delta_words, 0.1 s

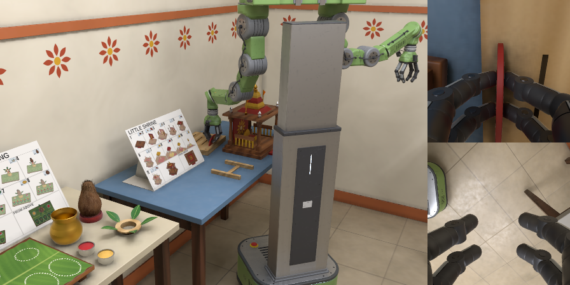R 1019 495 2337, 0 100 0, 93 0 36, 40, tips 18 -28 147, 18 28 147, -18 27 147, -18 -27 147. L -7 841 2355, -1 100 0, -92 -1 39, 0, tips 18 9 145, 18 -8 146, -18 -8 146, -18 9 146. Base. Camera 895, 0 34 94, 100 0 0

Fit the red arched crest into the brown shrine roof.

R right 0 tipaway 0 close 1t501500500i500500500m500500500r500500500 L right 0 close 1t500475485i500536475m500536476r500464476 B500500500
